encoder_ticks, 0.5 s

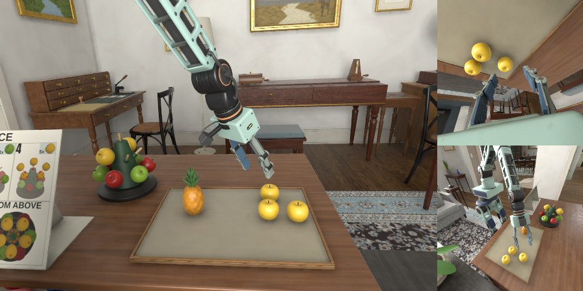R joints 23 51 -9 92 -2 10 17, 598 -356 121, 35 -32 -88, 66 75 -1, 70. Torso joints 423. Base. Camera -77 -361 417, 93 14 -33, 14 -99 -5
2309,2623,1944,3094,2020,2167,2236,70,423,0,0,2048

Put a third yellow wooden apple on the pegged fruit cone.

2321,2656,1939,3077,2031,2129,2246,70,423,0,0,2048
